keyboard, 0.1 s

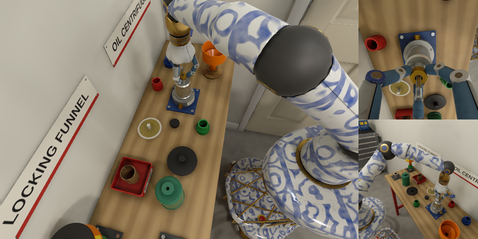R -19 515 483, -1 100 0, 65 0 -76, 28, tips 0 -22 146, 21 10 146, -19 11 146. Base. Camera 665, -5 86 50, 100 6 0

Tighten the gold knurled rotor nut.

> d1 q11 z5 thumb 0 -3 0 index 2 2 0 middle -2 1 0
